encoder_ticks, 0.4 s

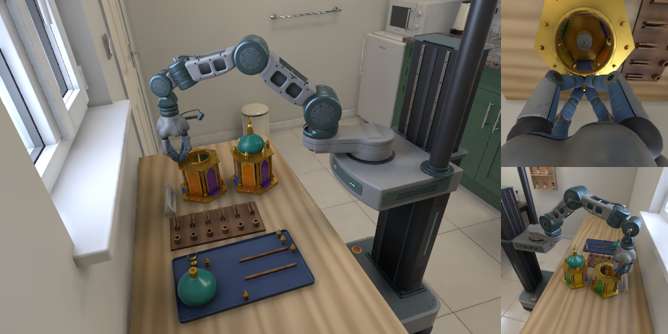R joints 20 1 43 69 0 68 -66, 669 -231 167, 1 0 -100, 71 70 0, 10, tips 0 -15 157, 15 0 157, 0 14 157, -14 0 157. Torso joints 582. Base. Camera 664 800 730, -20 -82 -54, -96 28 -7
2273,2064,2535,2833,2047,2821,1303,10,0,-15,157,15,0,157,0,14,157,-14,0,157,582,0,0,2048

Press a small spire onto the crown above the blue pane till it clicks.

2273,2063,2540,2825,2048,2826,1302,0,0,-4,151,-4,0,147,0,-4,147,5,0,147,582,0,0,2048
